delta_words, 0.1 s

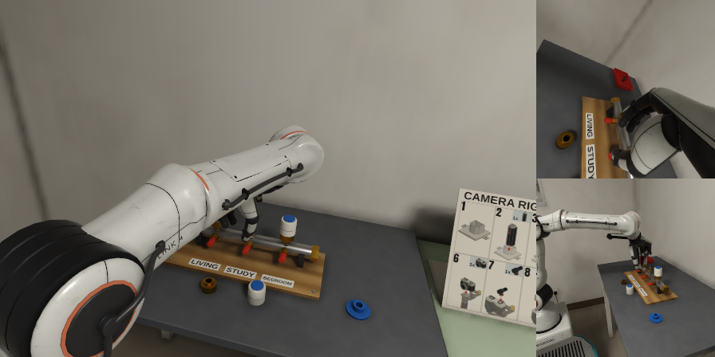R -40 468 674, 0 99 11, -66 -9 75, 45, tips 22 33 176, 34 99 178, 9 100 178, -14 57 91, -31 56 80. Base. Camera 595, 3 44 90, 100 -8 0

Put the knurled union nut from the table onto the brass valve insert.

R left 21 down 17 near 30 tipnear 2 ccw 10 open 1t500499500i500500500m500500500r500500502l500499503 B500500500
